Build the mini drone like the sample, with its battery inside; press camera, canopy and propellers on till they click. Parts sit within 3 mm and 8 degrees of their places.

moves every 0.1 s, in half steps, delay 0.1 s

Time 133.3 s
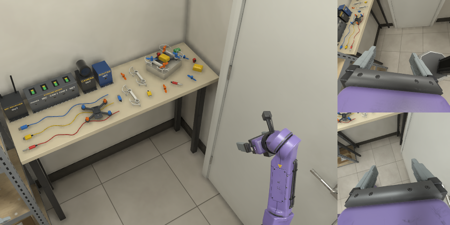C549 R583740427481577561591491540094e590768347 L387764350550563560549537421094e341780252

hold
R492494497500498500500 L506494500500502500500
R480484494500496500500 L514484501500504500500
R455466484500490500500 L535464503500508500500
R427446474500482500500 L556442505500512500500
R401432463500476500500 L579422506500516500500
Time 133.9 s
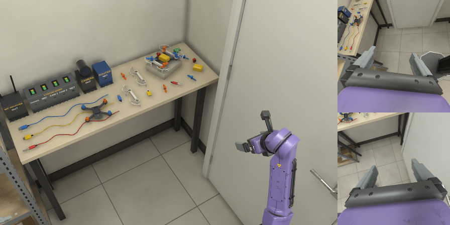C549 R579737426479576561590491542094e589765348 L390761350551563558547536420094e340776255

R384424457500472500500 L593410507500520500500
R376424454500470500500 L603406508500524500500
R372426452500468500500 L609406509501524499500
R368430451500468500500 L611408509501526499500
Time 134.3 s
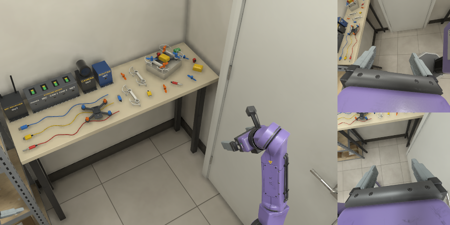C549 R561726419470576557583491555094e585757350 L404747351557563552538536415094e341761265

R365434451500468500500 L613408507501524499500
R363436449499468501500 L613408507501526499500
R362438448499466501500 L613410507501526499500
R365444448499466501500e445452526 L614412509501526499500
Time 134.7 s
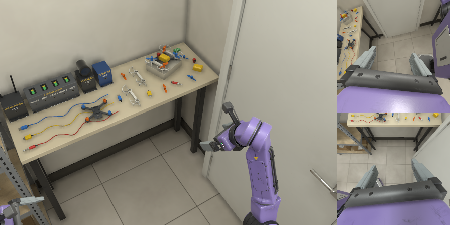C549 R540715412461577551572491569094e578747353 L422733352564563544526536411094e347746276

R368450451500466500500 L617414509501526499500
R379460454501470501500 L617416509500526497500
R395470460501474501500 L620418509500526497500
R421480470500480503500 L617422509500526497500
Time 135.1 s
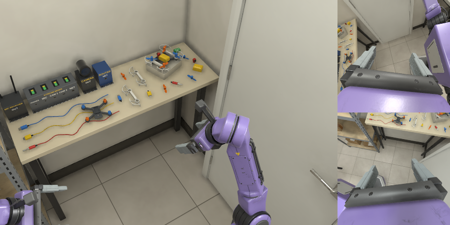C549 R519707404453577543559491580094e569741357 L440719354569563535513536408094e358734288

R446488479500486500500 L614428509501526499500
R468494486 L603440508501524499500
R485498492500496500500 L586452508501520499500
L565464505501514499500
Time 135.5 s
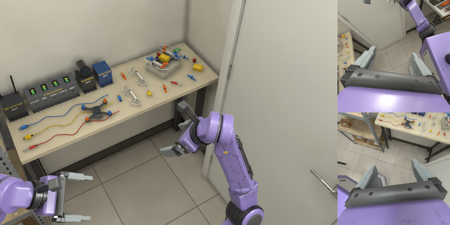C549 R510705401450577540553491584094e566739358 L458708355573563525500536407094e371726298

L544476503501510499500
L527486502
hold
hold
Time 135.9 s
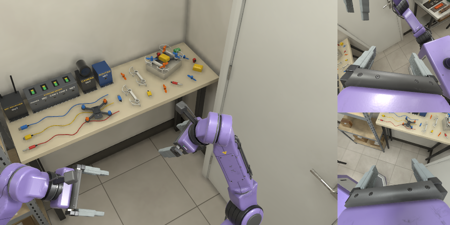C549 R510705400449577539552491585094e566739358 L466704355575563521495537407094e377724301

hold
hold
B502500498
B508500492
B517500484
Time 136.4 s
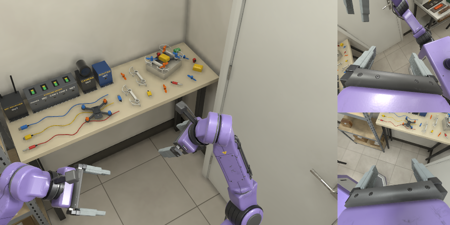C549 R510705400449577539553491585094e566739359 L466704355575563521495537407094e376724303

B527499475
L500502508 B536499467
L500502508497502500500 B544498460
L501500504 B551498455
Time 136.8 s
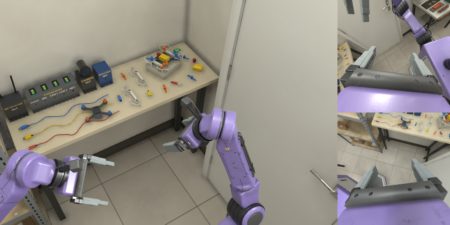C549 R515705408452577543559491580094e569739363 L468704367576563515488537408094e375724324

R501500501 B558497448
L501500501500500500500 B563497443
R503500503 B568496437
B572496435
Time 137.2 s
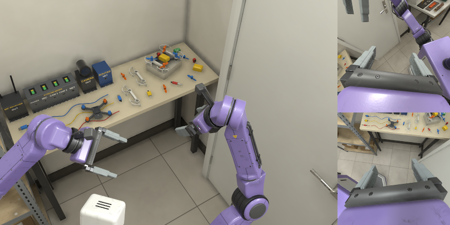C549 R528705423459577550570491571094e575739371 L475704389578563503474536411094e377724362

B575495432
L504500502 B576495431
B576495430
B576495432
